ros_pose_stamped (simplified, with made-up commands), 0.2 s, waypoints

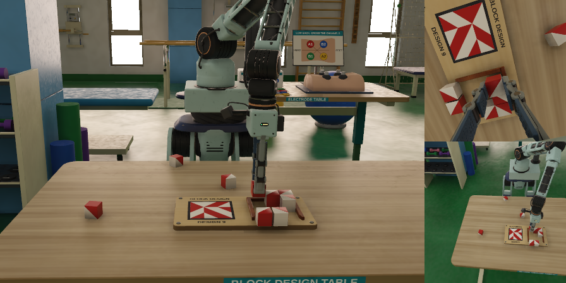R 566 83 71, 0 -1 -100, -100 0 0, 31. Base. Camera 1600 -66 446, -97 3 -26, 3 100 1
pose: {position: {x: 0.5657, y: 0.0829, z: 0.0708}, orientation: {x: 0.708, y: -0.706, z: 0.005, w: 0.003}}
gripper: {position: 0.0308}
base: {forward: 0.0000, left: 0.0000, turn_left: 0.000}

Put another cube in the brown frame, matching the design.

pose: {position: {x: 0.5659, y: 0.0845, z: 0.0584}, orientation: {x: 0.708, y: -0.707, z: 0.006, w: 0.002}}
gripper: {position: 0.0200}
